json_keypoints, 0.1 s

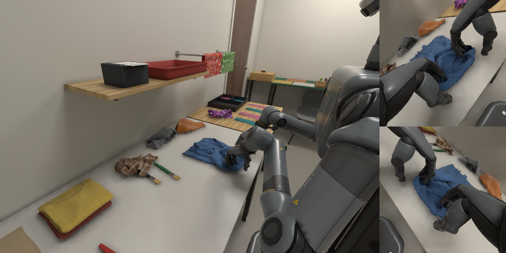R 358 -123 820, -14 10 -99, 92 38 -9, 46, tips 17 15 124, 26 78 124, 6 78 124, -15 77 121. L 360 7 819, -14 -10 -99, -92 38 9, 47, tips 17 -14 124, 26 -78 125, 6 -77 125, -15 -75 121. Base. Camera 232 672 1317, 47 -77 -43, -85 -53 2
{"right": {"points": [375.0, -134.3, 938.4, 327.7, -135.2, 823.3, 388.7, -110.3, 817.1], "thumb": [16.9, 15.2, 123.5], "index": [26.4, 77.7, 124.4], "middle": [5.6, 78.1, 124.1], "ring": [-15.3, 77.2, 121.4]}, "left": {"points": [377.3, 19.1, 937.3, 329.6, 19.8, 822.2, 391.2, -5.3, 815.9], "thumb": [17.0, -14.4, 123.6], "index": [26.4, -78.1, 124.6], "middle": [5.6, -77.3, 124.6], "ring": [-15.1, -75.3, 121.2]}, "base": [0.0, 0.0, 0.000]}

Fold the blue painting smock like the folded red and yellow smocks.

{"right": {"points": [372.8, -134.0, 939.4, 325.9, -134.9, 824.2, 386.2, -110.3, 818.0], "thumb": [16.9, 15.9, 123.3], "index": [26.2, 77.4, 124.5], "middle": [5.6, 77.7, 123.9], "ring": [-14.9, 77.5, 121.3]}, "left": {"points": [375.1, 19.6, 937.7, 327.7, 20.2, 822.7, 388.5, -4.5, 816.4], "thumb": [17.1, -15.4, 124.0], "index": [26.7, -77.4, 125.0], "middle": [5.6, -78.0, 124.7], "ring": [-15.8, -77.4, 120.5]}}
